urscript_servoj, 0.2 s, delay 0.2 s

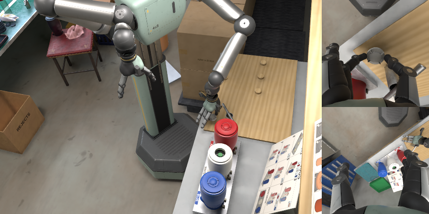R joints -2 135 23 124 -74 46 51, 383 -351 1368, -1 0 -100, 0 100 0, 126, tips 0 -75 145, 23 74 147, 0 74 147, -23 74 147. L joints 71 11 -120 87 -55 -16 72, 416 38 843, 0 0 -100, 7 100 0, 40, tips 0 30 145, 23 -88 141, 0 -28 146, -23 -88 141. Torso joints 924. Base. Camera 1227 -748 2300, -56 33 -76, 62 77 -12
servoj([-0.0391, 2.3489, 0.3937, 2.1688, -1.2937, 0.7973, 0.8905]) # right
rq_move(0) # right
set_thumb([0.000, -0.075, 0.145]) # right
set_index([0.023, 0.074, 0.147]) # right
set_middle([0.000, 0.074, 0.147]) # right
set_ring([-0.023, 0.074, 0.147]) # right
servoj([1.2460, 0.1860, -2.0954, 1.5138, -0.9664, -0.2867, 1.2572]) # left
rq_move(174) # left
set_thumb([0.000, 0.030, 0.145]) # left
set_index([0.023, -0.088, 0.141]) # left
set_middle([0.000, -0.028, 0.146]) # left
set_ring([-0.023, -0.088, 0.141]) # left
set_torso([0.924])
set_base([0.000, 0.000, 0.0000])

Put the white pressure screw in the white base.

servoj([-0.0396, 2.3480, 0.3935, 2.1702, -1.2929, 0.7956, 0.8918]) # right
servoj([1.4259, 0.1839, -1.9837, 1.6506, -1.1378, -0.1762, 1.3487]) # left
rq_move(204) # left
set_thumb([0.000, 0.022, 0.143]) # left
set_index([0.023, -0.084, 0.143]) # left
set_middle([0.000, -0.016, 0.143]) # left
set_ring([-0.023, -0.087, 0.141]) # left
set_base([0.000, 0.000, 0.0002])
